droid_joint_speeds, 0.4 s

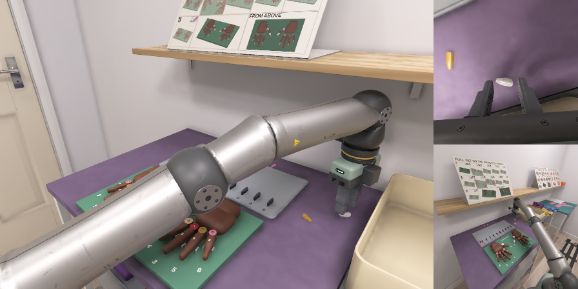R joints 25 61 4 26 -3 93 -98, 685 -294 29, 0 0 -100, 96 -27 0, 35. Torso joints 299. Base. Camera 125 -398 414, 68 60 -42, 65 -76 -2

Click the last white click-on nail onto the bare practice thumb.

[0.01, -0.08, 0.00, 0.25, 0.00, -0.18, 0.02, 0.68, 0.000, 0.000, 0.000, 0.000]
